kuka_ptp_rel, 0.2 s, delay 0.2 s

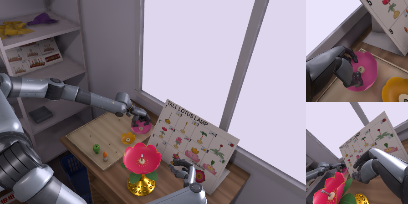R joints 20 36 11 65 108 -76 -2, 604 -316 186, -10 96 -24, 99 10 0, 12, tips 17 32 123, 25 61 124, 6 61 124, -13 40 67. L joints 60 23 -76 47 59 -32 35, 740 92 38, -4 -8 -100, -97 24 2, 16, tips 18 -23 108, 26 -69 109, 6 -44 75, -13 -40 67. Torso joints 761. Base. Camera 66 -761 1034, 53 60 -60, 77 -64 5

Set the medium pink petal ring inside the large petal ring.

R: PTP_REL {A1 0.29, A2 -0.03, A3 -0.08, A4 -0.46, A5 -0.06, A6 -0.06, A7 -0.13}
L: PTP_REL {A1 0.35, A2 -2.38, A3 0.14, A4 -4.20, A5 2.99, A6 0.77, A7 -3.56}
L: GRIP(16.5)
